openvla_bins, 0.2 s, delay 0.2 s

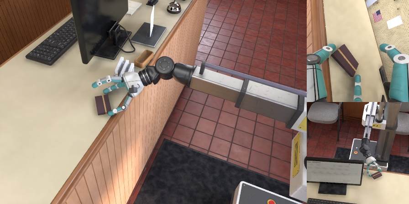R -179 -21 943, -91 41 6, -40 -90 18, 118, tips 0 -67 147, 58 33 147, -58 34 147. Camera 733, 5 -68 -73

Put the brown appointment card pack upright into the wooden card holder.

127 129 130 130 130 126 211 128 128 128 128 128 128 128 128 128
